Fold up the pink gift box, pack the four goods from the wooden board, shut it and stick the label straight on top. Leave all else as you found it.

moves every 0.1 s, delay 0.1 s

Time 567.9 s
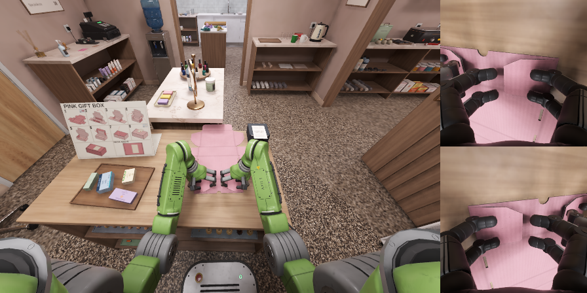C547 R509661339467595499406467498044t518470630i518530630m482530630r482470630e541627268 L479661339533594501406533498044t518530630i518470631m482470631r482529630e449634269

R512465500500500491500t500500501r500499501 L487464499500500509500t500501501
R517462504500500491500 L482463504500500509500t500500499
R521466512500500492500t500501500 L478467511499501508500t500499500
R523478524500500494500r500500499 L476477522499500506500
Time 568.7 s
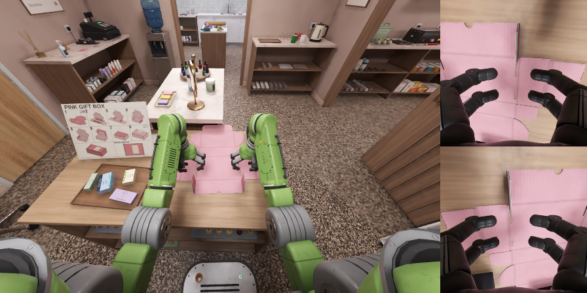C547 R523643351484599500401484498044t518470631i518530630m482530630r482470630e541608282 L464643350515599499401515498044t518530631i518470631m482470631r482531631e448608281

R512515539 L486515538
R510516538 L487516537
R510517538 L487517537
R510518538 L488518537
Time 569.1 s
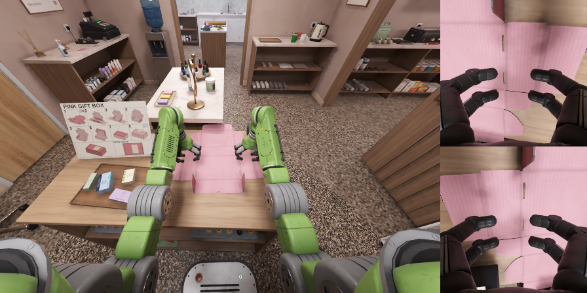C547 R530649371487599499401487498044t518470631i518530630m482530630r482470630e542605296 L457649369514599499401514498044t518530631i518470631m482470631r482531631e446605295

R510517537 L489517536
R509516535 L490516534
R508514530 L491514530
R505510522 L493510521
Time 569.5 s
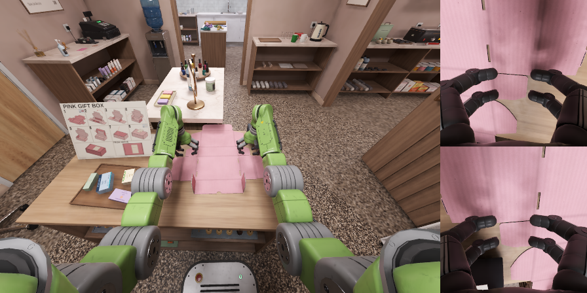C547 R534657386487599498401487498044t518470631i518530630m482530630r482469630e543602310 L451656385514599499401514498044t518530631i518470631m482470631r482531631e444602308

R503506513 L496506512
R502502505 L498503505
hold
R500499499
